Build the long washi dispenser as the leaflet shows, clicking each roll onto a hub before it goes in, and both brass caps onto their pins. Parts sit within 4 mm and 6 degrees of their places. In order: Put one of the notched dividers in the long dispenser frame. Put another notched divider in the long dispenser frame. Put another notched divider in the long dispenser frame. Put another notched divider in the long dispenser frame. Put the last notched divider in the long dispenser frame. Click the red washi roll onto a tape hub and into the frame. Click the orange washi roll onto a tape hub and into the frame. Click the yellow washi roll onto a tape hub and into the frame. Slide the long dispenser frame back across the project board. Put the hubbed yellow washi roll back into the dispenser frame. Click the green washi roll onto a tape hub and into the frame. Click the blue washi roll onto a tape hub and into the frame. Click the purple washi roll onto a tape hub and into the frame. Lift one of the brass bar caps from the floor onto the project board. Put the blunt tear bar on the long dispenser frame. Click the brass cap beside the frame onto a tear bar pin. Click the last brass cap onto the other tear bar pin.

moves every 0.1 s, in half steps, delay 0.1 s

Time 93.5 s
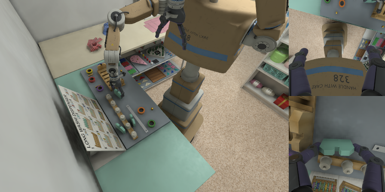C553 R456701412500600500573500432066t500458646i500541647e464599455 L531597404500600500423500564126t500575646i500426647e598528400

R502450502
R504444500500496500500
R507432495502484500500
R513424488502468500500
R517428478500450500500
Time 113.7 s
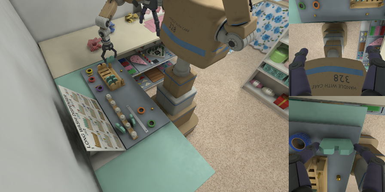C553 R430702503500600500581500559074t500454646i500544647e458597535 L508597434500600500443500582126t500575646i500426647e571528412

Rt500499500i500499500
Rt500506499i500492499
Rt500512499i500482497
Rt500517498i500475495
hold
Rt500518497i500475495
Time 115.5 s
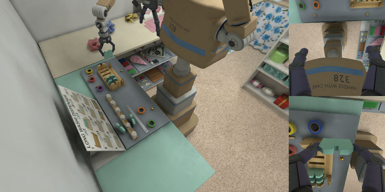C553 R431681493499600500581501559066t500457646i500539646e458587535 L508597434500600500443500582126t500575646i500426647e571528412

R515500377500502500500
R516514379500502500500
R518524383500502500500
R514534402
R512546418498502502500
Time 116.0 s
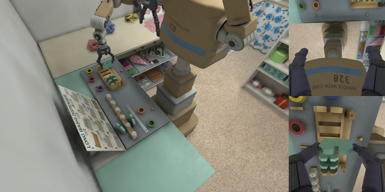C553 R434685462500600500582500557066t500457646i500539646e456589507 L508597434500600500443500582126t500575646i500426647e571528412

R508546453
R506542481
R502524498
hold
R502496500
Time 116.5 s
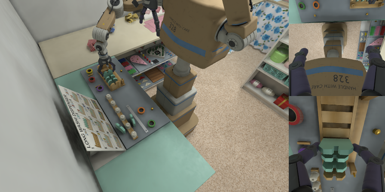C553 R434695453499600500582501557066t500457646i500539646e460597494 L508597434500600500443500582126t500575646i500426647e571528412

hold
hold
R502498500
R502502500500502500500
R504504502
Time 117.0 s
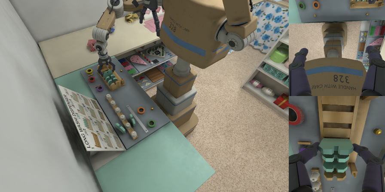C553 R434695453499600500583501556066t500457646i500539646e460597493 L508597434500600500443500582126t500575646i500426647e571528412

R504506502
R504506502
R504506500
hold
hold
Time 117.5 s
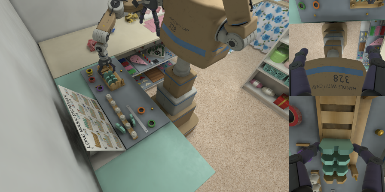C553 R434698453499600500583501556066t500457646i500539646e460599493 L508597434500600500443500582126t500575646i500426647e571528412

hold
R502502500
R502506500
R504508500
R504506502
hold
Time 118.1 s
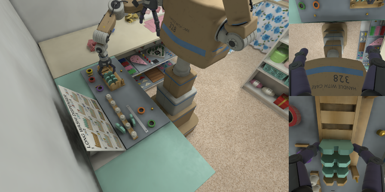C553 R434699453499600500583501556066t500457646i500540646e460600492 L508597434500600500443500582126t500575646i500426647e571528412

Rt500513499i500481497
Rt500504500i500493500
Rt500499500i500501500
Rt500497500i500503500
Rt500495500i500505500
Rt500493500i500509500
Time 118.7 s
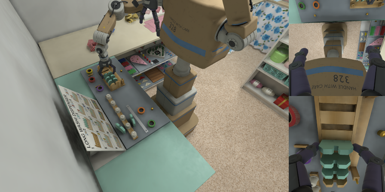C553 R434700453499600500583501556071t500455646i500542646e460601492 L508597434500600500443500582126t500575646i500426647e571528412

R504498500t500496500
Rt500499500i500504500
hold
hold
R502480502
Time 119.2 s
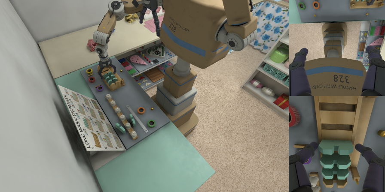C553 R434700453499600500583501556083t500449646i500549647e461601492 L508597434500600500443500582126t500575646i500426647e571528412

R502464502t500499500i500502500
R504450500500498500500
R506444497500494500500
R507432493500482502500
R510424485501466506500
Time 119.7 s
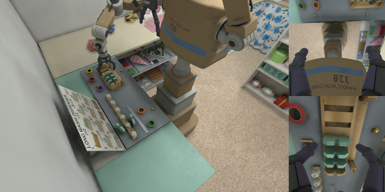C553 R434690453499600499581501559086t500449646i500551647e459595494 L508597434500600500443500582126t500575646i500426647e571528412

R515432472501450508500
R516444466503440510500
R516458466503440510500
R514470470503448510500
R511482478503460508500
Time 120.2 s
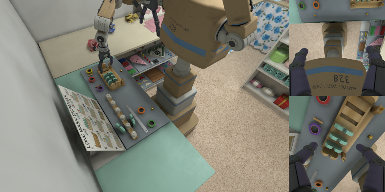C553 R437675445491600498544505589086t500449646i500551647e460583492 L508597434500600500443500582126t500575646i500426647e571528412

R509492489502472504500
R505496493500486502500
R504498498
hold
R504496502500500500500
R504496500
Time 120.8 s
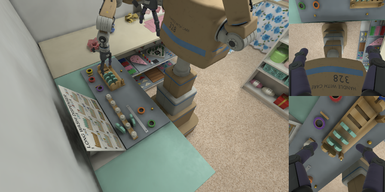C553 R437674442488599498528505596086t500449646i500551647e461581490 L508597434500600500443500582126t500575646i500426647e571528412

B500507505
B501520513
B502533522
B502546530
B502554536
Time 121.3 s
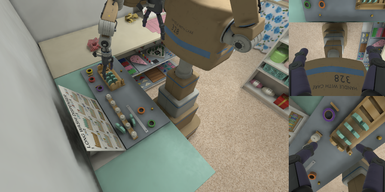C553 R444674428489599497523506597086t500449646i500551647e464581479 L514597423500600500439500580126t500575646i500426647e578528405

B502559540
B502562542
B502561541
B502554537
B502546531
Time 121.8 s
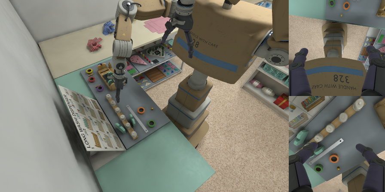C553 R469674383489599496509505599086t500449646i500551647e480581439 L539597388500600500429500570126t500575646i500426647e603528382

B501535524
B501521514
hold
hold
hold
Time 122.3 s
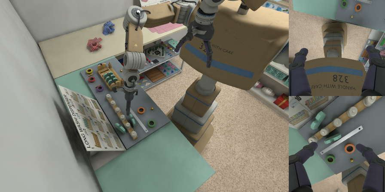C553 R480674366489599495503505600086t500449646i500551647e490581419 L550597376500600500424500566126t500575646i500426647e617528371

hold
hold
hold
hold
hold
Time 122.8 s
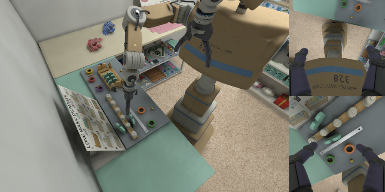C553 R480674367489599495503505600086t500449646i500551647e491581419 L550597376500600500425500566126t500575646i500426647e617528371

hold
hold
R508494497500490502500
R511494491500480504500
R516506484503466508500
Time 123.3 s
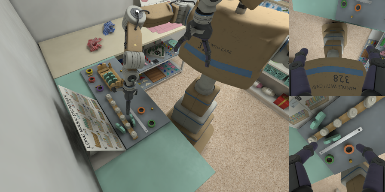C553 R480674366489599495499505600086t500449646i500551647e491581419 L550597376500600500425500566126t500575646i500426647e617528371

R519522477503454512500
R521544475503452512500
R520556479503458510500
R515554488501472508500
R507540495500486504500
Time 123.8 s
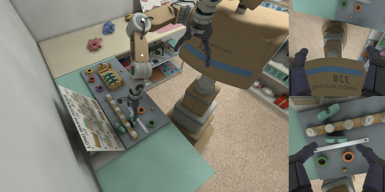C553 R484684361483598493462500592086t500449646i500551647e496585412 L550597376500600500425500566126t500575646i500426647e617528371

R504522500
R504506502
hold
hold
hold
hold
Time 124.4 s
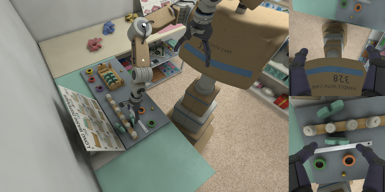C553 R484689360482598492459500591086t500449646i500551647e497589411 L550597376500600500425500566126t500575646i500426647e617528371

R502496500
hold
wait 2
R504508502
R504518502
R502530502
